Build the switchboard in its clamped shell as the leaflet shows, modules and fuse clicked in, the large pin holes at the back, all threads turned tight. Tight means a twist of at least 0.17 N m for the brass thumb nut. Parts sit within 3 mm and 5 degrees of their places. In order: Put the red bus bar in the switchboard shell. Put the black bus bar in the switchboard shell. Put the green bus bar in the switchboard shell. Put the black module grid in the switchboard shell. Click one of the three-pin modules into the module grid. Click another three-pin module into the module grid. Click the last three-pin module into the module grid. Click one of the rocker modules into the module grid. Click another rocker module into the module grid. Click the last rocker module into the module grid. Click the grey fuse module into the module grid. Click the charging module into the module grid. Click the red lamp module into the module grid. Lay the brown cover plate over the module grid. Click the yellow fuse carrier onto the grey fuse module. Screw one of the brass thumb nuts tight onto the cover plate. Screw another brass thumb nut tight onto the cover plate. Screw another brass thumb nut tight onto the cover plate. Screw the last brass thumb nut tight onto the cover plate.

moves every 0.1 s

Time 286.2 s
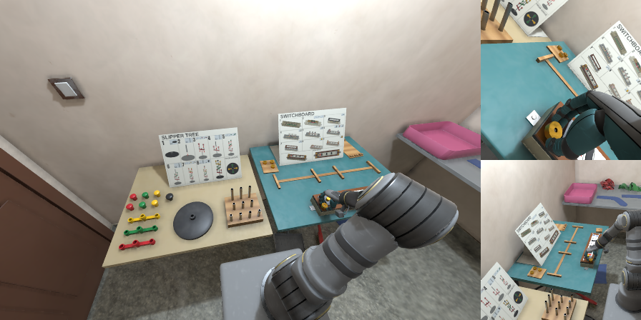C544 R591662339500600499475501597023t510522604i520556605m506558606e559560278 E490544

Rt500498500i499503499
hold
Ri500501500
R500500501500494500500t501499500i500499500
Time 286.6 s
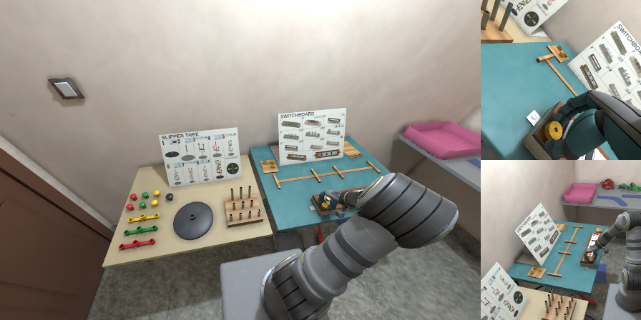C544 R591662339501600499475501597027t510520604i520559604m506560605e559560278 E490544

R500500501500483501500t502499500i500500501m499500500
R500499501500467501500m499499500
R500499501500450501500
R500500500500445501500t501500500
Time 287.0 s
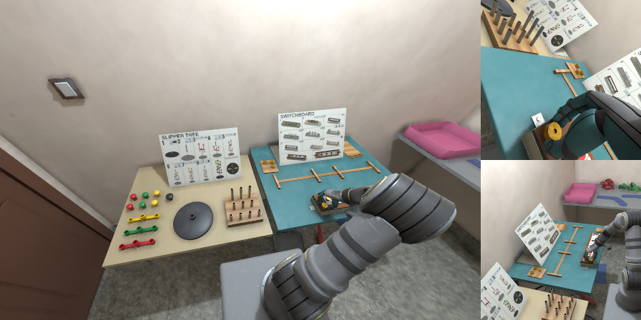C544 R591662339500600499438501579028t512519604i520559605m505559605e564563280 E490544

R500501500499450501500
R500500500499465500500t501505500i500495500m500496500
R500500500499481500500
Rt500504500i500495500m500496500
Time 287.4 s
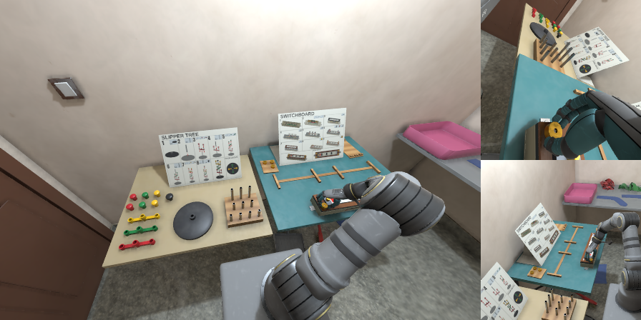C544 R591662339500600499413501549021t513523604i520556606m505556605e570569285 E490544

Rt500504500i500499500m500495500
Rt500503499i500497499m500498499
Rt501514496i499492497m500494497
Rt502523492i498487496m499489495
Rt501518494i499490497m499491497
R500499501500505500500i499490497m499491497
R500499501500512500500
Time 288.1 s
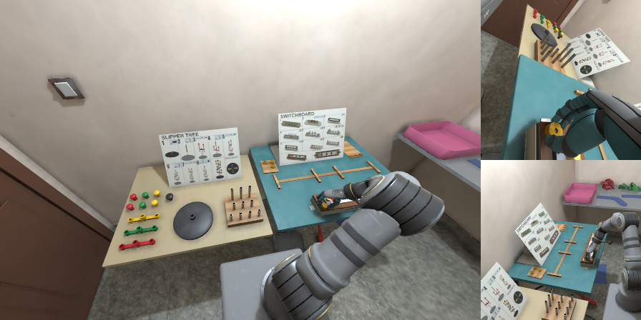C544 R591662339500600498413501549017t513525604i520553605m505555605e570569285 E490544

R500500501500524500500t502517494
R500499501501536499500
R500499501501545499500
R500499501500549499500t504519494i497490497
